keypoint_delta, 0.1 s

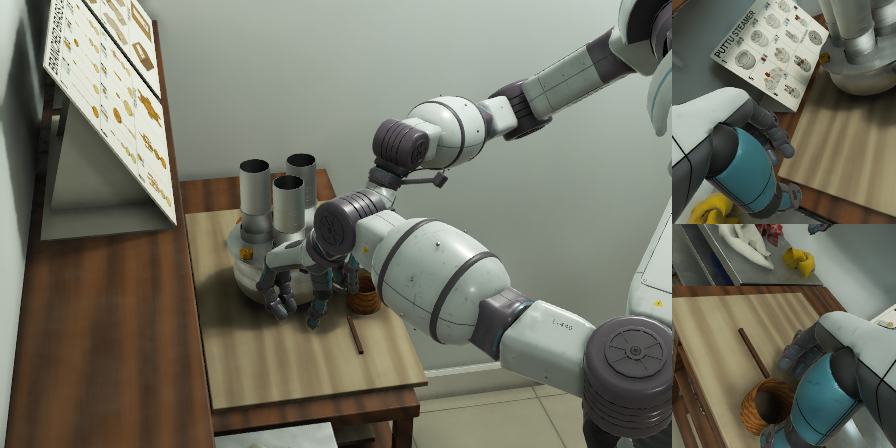R 63 1083 1607, 0 100 0, -69 0 -72, 75, tips 22 10 153, 34 105 155, 10 106 154. L -54 968 1320, 0 100 0, 81 0 -59, 33, tips 22 -31 153, 34 -84 155, 9 -84 154. Base. Camera 1174, 0 52 85, 100 -1 0

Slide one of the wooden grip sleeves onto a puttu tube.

R500514501502499503496499496t500499500i500500500m500500500 L500500500496500503504500497t500500500i500499500m500500500 B500500500
